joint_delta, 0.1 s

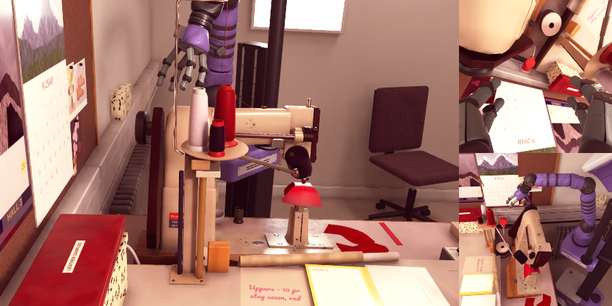R joints -59 11 -22 83 -12 66 -34, 502 286 1258, 45 2 -89, 24 96 14, 106, tips 18 -61 147, 18 61 147, -18 60 147, -18 -61 146. Torso joints 556. Camera 1264 1131 1515, -70 -62 -35, -67 74 5

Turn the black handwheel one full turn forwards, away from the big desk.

R543522471460570573471499t500500500i500500500m500500500r500500500
